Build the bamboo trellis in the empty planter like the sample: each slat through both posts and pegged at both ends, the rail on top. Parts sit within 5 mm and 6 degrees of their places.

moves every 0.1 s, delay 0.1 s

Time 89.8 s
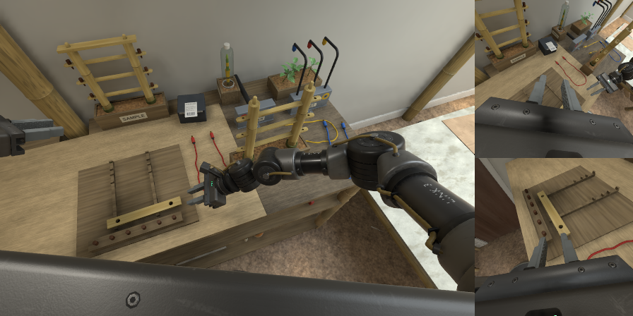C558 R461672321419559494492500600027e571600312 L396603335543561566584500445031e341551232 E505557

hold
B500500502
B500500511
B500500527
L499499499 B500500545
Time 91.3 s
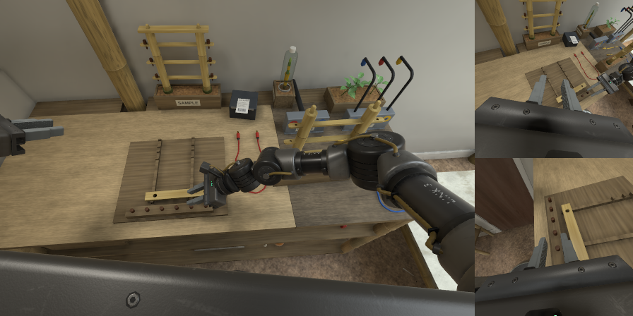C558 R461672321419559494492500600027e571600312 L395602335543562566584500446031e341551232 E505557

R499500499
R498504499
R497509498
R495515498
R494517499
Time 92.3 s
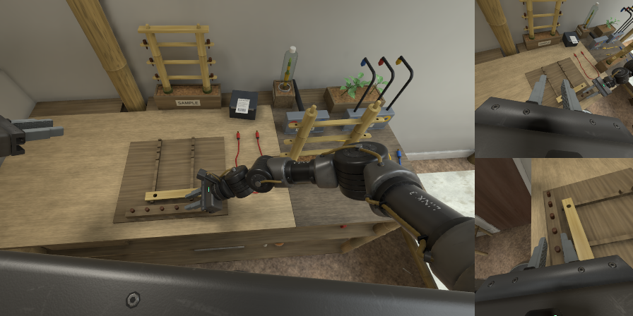C558 R458680320419559494492500600027e565605309 L395602335543562566584500446031e341551232 E505557

hold
hold
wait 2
R495504500
R490508499
R486511498
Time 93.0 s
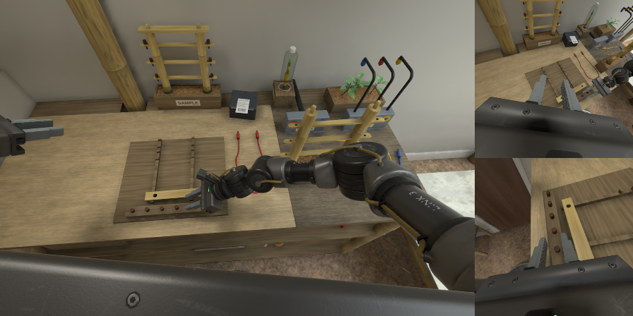C558 R457681320419559494492500600027e564605308 L395602335543562566584500446031e341551232 E505557

R485511499
R485511499
R486511499
R488509499
R490507499
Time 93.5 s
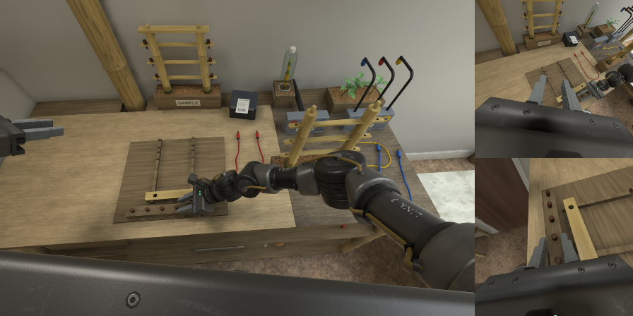C558 R450687320419559493492500600027e555609305 L395602335543562566584500446031e341551232 E505557

R495504499
hold
hold
R500500501500500500472
hold
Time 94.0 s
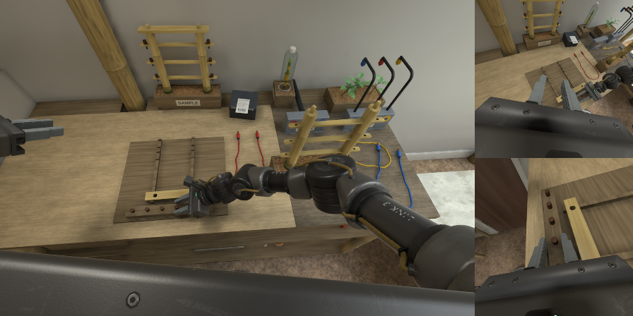C558 R447689319419559494492500600027e551610304 L395602335543562566584500446031e341551232 E505557

R500500500
hold
hold
hold
R501498500
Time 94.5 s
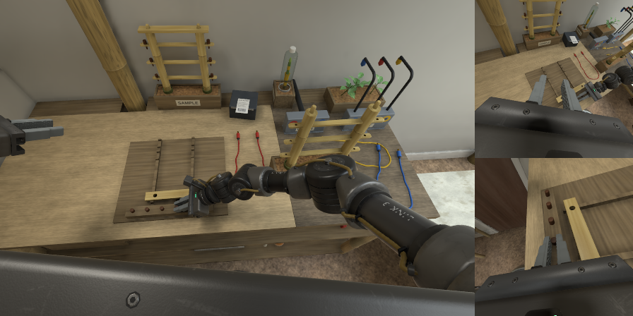C558 R447689319419559493492500600011e551610304 L395602335543562566584500446031e341551232 E505557

R500492500
R500484500
R500478500
R500475499
R501478500
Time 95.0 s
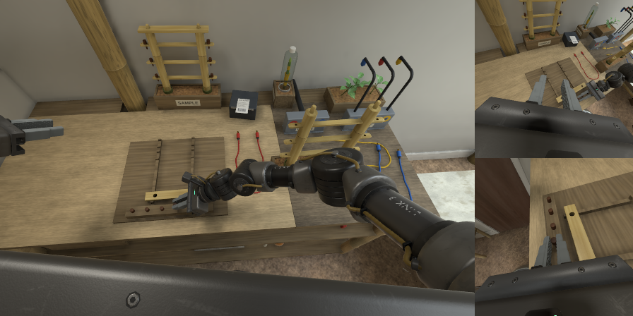C558 R447682319419559494492500600011e554607306 L395602335543562566584500446031e341551232 E505557

R500484499
R500491500
hold
hold
R500500500
hold
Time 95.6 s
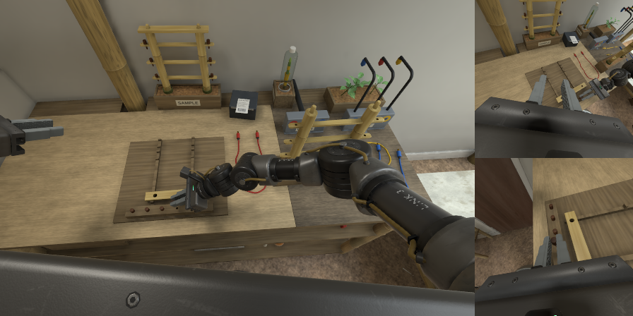C558 R447676319419559493492500600011e557604309 L395602335543562566584500446031e341551232 E505557

R505498500
R512494501500501500500
R524488504500502500500
R536482505500503500500
R546478507500504500500
R550476507500505501500
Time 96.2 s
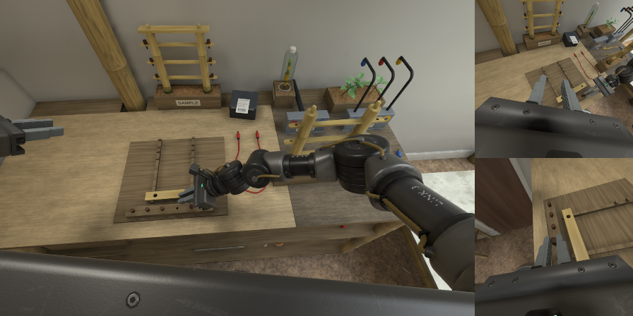C558 R457672321419559496495500600011e567601311 L396602335543562566584500446031e342551232 E505557

R551477507500505501500
R552478507500505500500
R553479508500504500500
R553481508500504500500
R554483508500505500500
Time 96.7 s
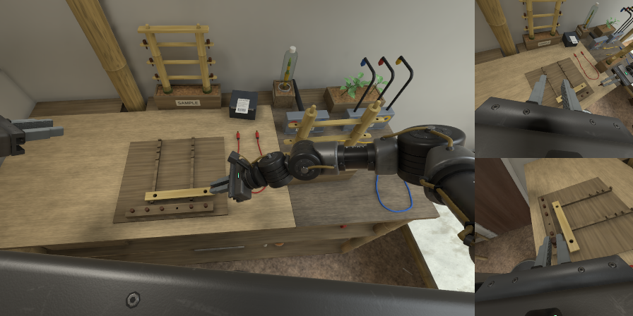C558 R483660325419559504504499600011e595593311 L395602335543562566584500446031e341551232 E505557

R554484508500505500500
R555485508500505500500e546478482
R555486508500505501500
R556488508499505501500
R555490508499505500500
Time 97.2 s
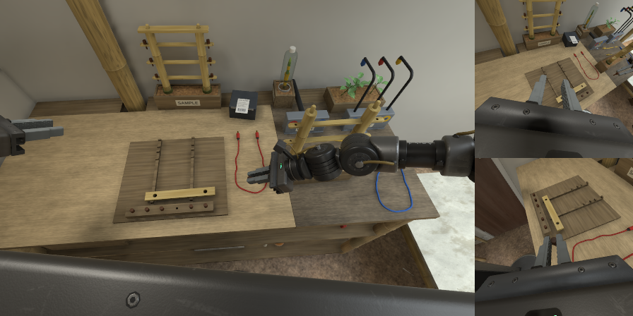C558 R511652329420559511513499599011e620583302 L395602335543562566584500446031e341551232 E505557

R555491508500505500500
R556493508500505500500
R556494508500505500500
R557496509500505500500e526484472
R557498508500505500500e523484473
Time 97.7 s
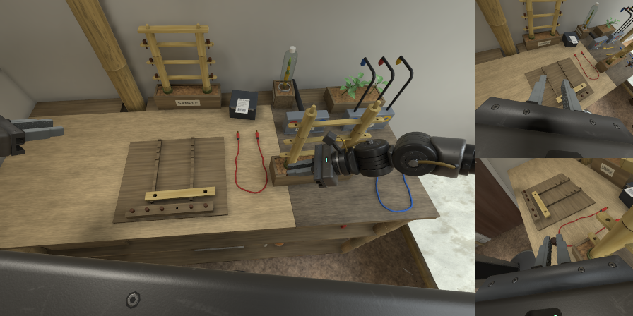C558 R540647333421559518522500597011e639574287 L395602335543562566584500446031e341551232 E505557

R557500509500505500500
R556501508500505500500
R557503508500506500500
R556505508500506500500
R556507509500505500500
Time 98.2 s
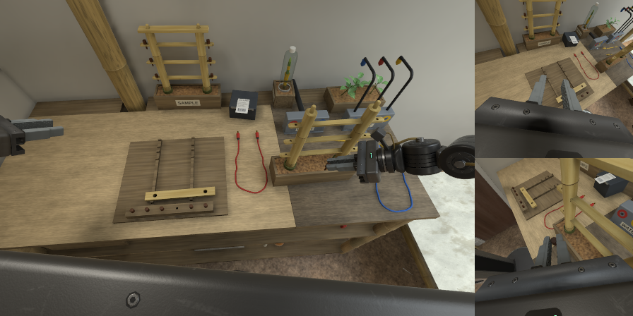C558 R570647338423558526531500595011e649568273 L395602335543562566584500446031e341551232 E505557

R555508509500505500500
R555509509500505500500
R544508514500504500500
R527506523500503499500
R511504528500502499500
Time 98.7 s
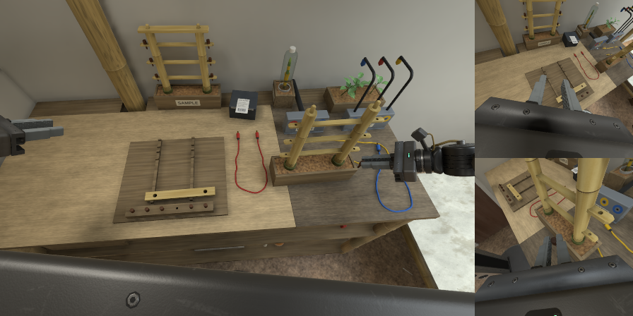C558 R597651343425558532539500592011e651568268 L395602335543562566584500446031e341551232 E505557

R502502525
R499501516
hold
hold
hold
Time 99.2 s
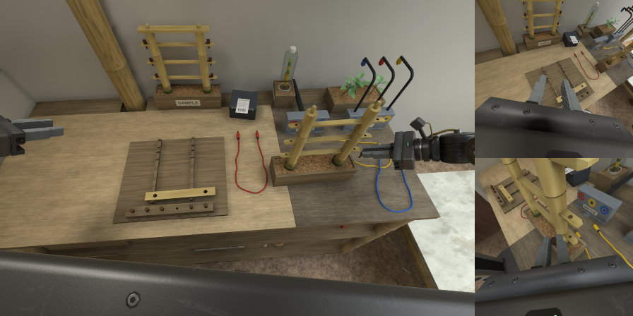C558 R600652352426559533541500591011e647571275 L395603335543562566584500446031e342551232 E505557

hold
hold
hold
hold
hold
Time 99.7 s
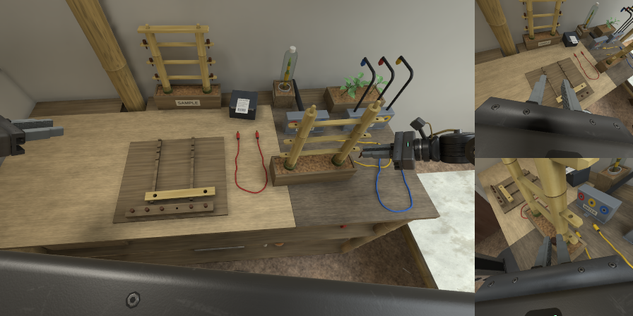C558 R600652352426559533541500591011e647571275 L395602335543562566584500446031e341551232 E505557

R500499507
R499499514
R498500519
R498501520
R498500516
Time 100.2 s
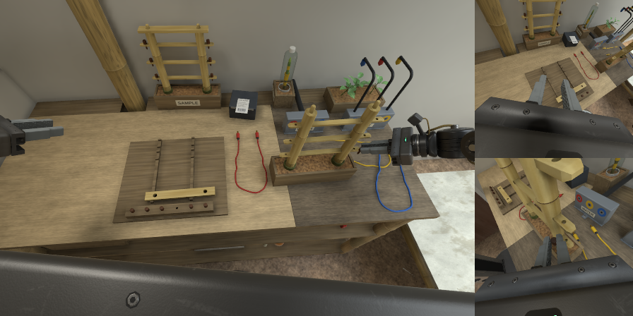C558 R600652357426558533541500591011e645571279 L395602335543562566584500446031e341551232 E505557

R499500511
R499502506
R500504503
R500507501
R500509500
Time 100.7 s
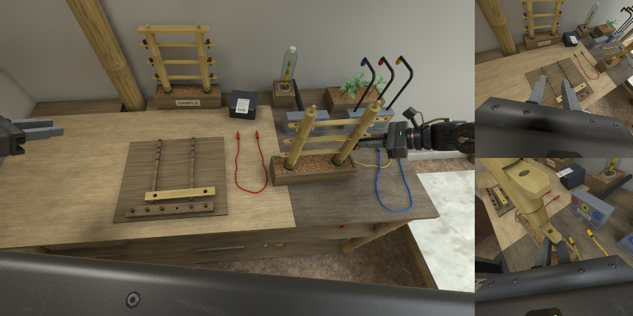C558 R599653362426559533541500591011e641573283 L395602335543562566584500446031e341551232 E505557

R500511500
R500514499
R500517499
R501518499
hold
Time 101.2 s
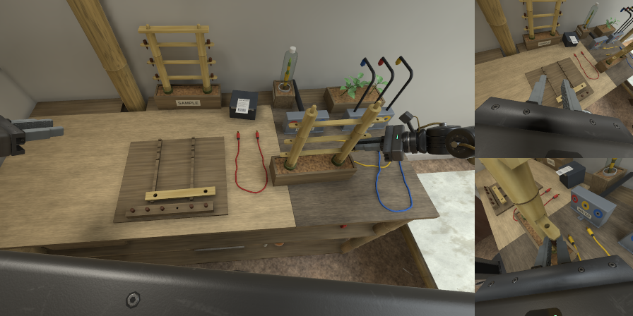C558 R599657363426558534541499591011e640577285 L396602335543562566584500446031e342551233 E505557

R500508499
R500503499
R500500499
R500499499
hold
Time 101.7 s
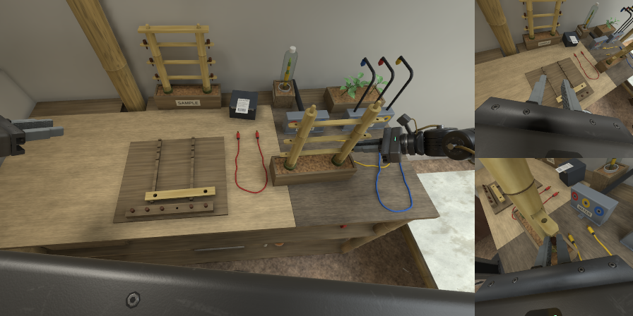C558 R599659363426558534541499591011e639578285 L395602335543562566584500446031e341551232 E505557

hold
hold
hold
R500500500500500500510
R500500500500500500505
